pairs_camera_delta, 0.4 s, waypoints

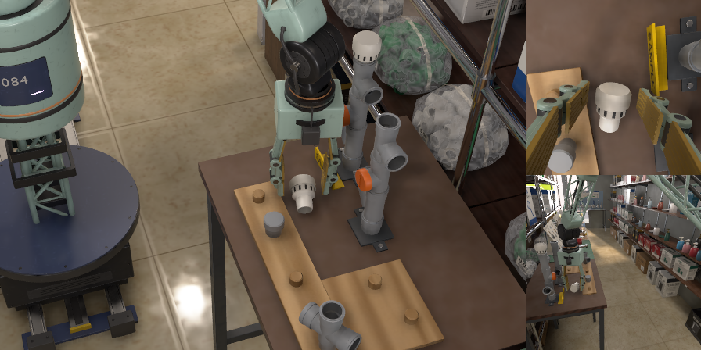R 80 14 1741, -1 66 75, 100 -4 5, 76. Camera 1309, 2 -69 -72

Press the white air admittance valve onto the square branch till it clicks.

position x=+0 y=+0 z=+0 grip=-59
